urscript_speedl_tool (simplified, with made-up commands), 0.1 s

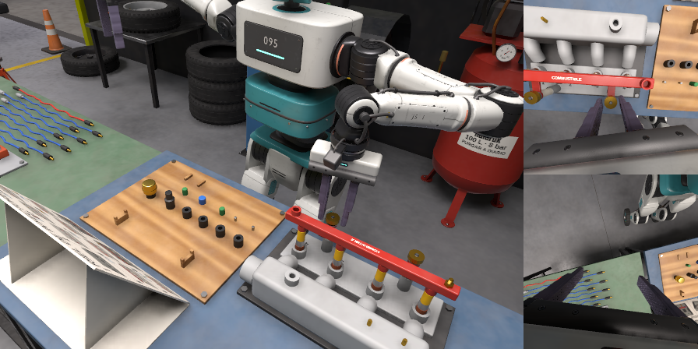R -442 343 1142, 0 100 0, 54 0 -84, 128. L 173 534 578, 0 100 1, -92 0 38, 38. Base. Camera 651, 2 60 80, 100 -4 0

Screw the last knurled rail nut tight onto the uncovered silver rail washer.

right: speedl(in_tool([0.000, 0.000, 0.000, 0.00, 0.00, 0.00]), a=5)
right: rq_move(0)
left: speedl(in_tool([0.006, 0.001, 0.001, -0.01, -0.03, -2.06]), a=5)
left: rq_move(179)
set_base([0.000, 0.000, 0.00])
